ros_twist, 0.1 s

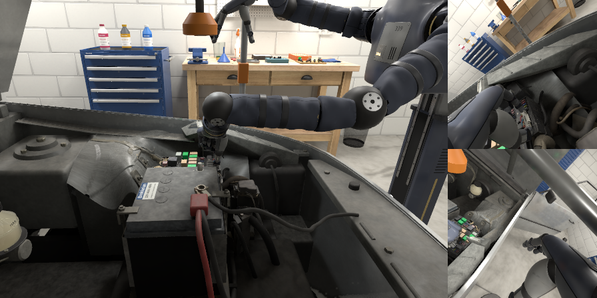R 600 -49 1134, 0 0 -100, 100 0 0, 96, tips 15 -12 123, 21 106 124, 4 106 125, -13 107 122, -28 104 102. L 657 173 821, 7 -8 -99, -5 100 -9, 16, tips 15 -25 124, 16 -68 125, 7 -45 63, -10 -43 56, -22 -42 51. Camera 674 879 1173, -5 -91 -41, -100 5 1

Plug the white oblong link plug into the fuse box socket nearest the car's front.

right_twist: {linear: {x: 0.000, y: 0.000, z: 0.000}, angular: {x: 0.00, y: 0.00, z: 0.00}}
right_gripper: {position: 0.096}
right_thumb: {thumb_x: 0.000, thumb_y: 0.000, thumb_z: 0.000}
right_index: {index_x: 0.000, index_y: 0.000, index_z: 0.000}
right_middle: {middle_x: 0.000, middle_y: 0.000, middle_z: 0.000}
right_ring: {ring_x: 0.000, ring_y: 0.000, ring_z: 0.000}
right_little: {little_x: 0.000, little_y: 0.000, little_z: 0.000}
left_twist: {linear: {x: 0.005, y: 0.002, z: -0.012}, angular: {x: 0.00, y: 0.00, z: 0.00}}
left_gripper: {position: 0.001}
left_thumb: {thumb_x: 0.000, thumb_y: 0.000, thumb_z: 0.000}
left_index: {index_x: 0.000, index_y: 0.000, index_z: 0.000}
left_middle: {middle_x: 0.000, middle_y: 0.000, middle_z: 0.000}
left_ring: {ring_x: 0.000, ring_y: 0.000, ring_z: 0.000}
left_little: {little_x: 0.000, little_y: 0.000, little_z: 0.000}
